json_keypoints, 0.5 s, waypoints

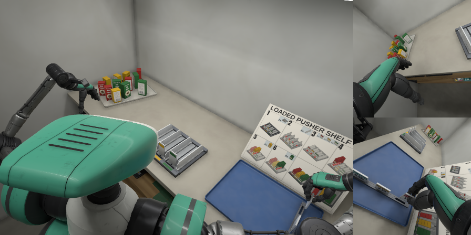R 429 -607 105, -3 1 -100, 41 91 0, 1, tips 15 38 124, 23 52 125, 6 54 125, -10 42 56, -22 42 51. L 481 377 228, 0 0 -100, -100 0 0, 96, tips 15 12 123, 21 -106 124, 4 -106 125, -13 -107 122, -28 -104 102. Base. Camera -153 -231 772, 77 22 -60, 32 -95 6
{"right": {"points": [432.4, -609.0, 224.5, 424.5, -616.7, 104.6, 433.0, -598.0, 104.6], "thumb": [14.9, 37.5, 123.7], "index": [23.4, 52.5, 125.3], "middle": [6.5, 53.5, 125.1], "ring": [-9.9, 42.2, 56.3], "little": [-21.7, 41.6, 51.5]}, "left": {"points": [481.3, 377.1, 347.7, 423.2, 377.0, 227.7, 539.2, 377.0, 227.6], "thumb": [15.1, 12.0, 123.1], "index": [21.1, -105.7, 124.2], "middle": [4.0, -106.2, 125.3], "ring": [-12.5, -106.9, 121.5], "little": [-28.1, -104.4, 102.2]}, "base": [0.0, 0.0, 0.000]}

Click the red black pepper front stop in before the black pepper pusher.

{"right": {"points": [532.8, -466.9, 243.2, 527.0, -473.4, 123.1, 540.5, -458.7, 123.3], "thumb": [16.0, 48.9, 119.7], "index": [22.6, 45.8, 123.3], "middle": [6.0, 48.7, 122.8], "ring": [-10.0, 42.4, 56.0], "little": [-21.0, 40.7, 52.1]}, "left": {"points": [481.1, 377.0, 347.9, 423.0, 376.9, 227.9, 539.0, 376.9, 227.8]}, "base": [-0.1, -0.2, 0.000]}
